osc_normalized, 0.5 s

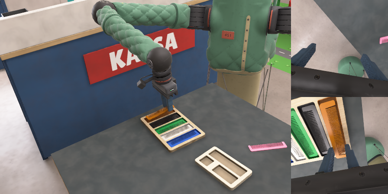R 777 -166 40, -8 6 -100, -63 -78 0, 27. L 809 427 132, 0 0 -100, 0 -100 0, 110. Camera 1636 174 685, -75 -38 -54, -39 92 -10

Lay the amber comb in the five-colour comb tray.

[0.018, -0.017, -0.073, 0.010, -0.003, 0.001, 0.22, -0.001, 0.002, 0.000, 0.000, 0.000, 0.001, -1.00]
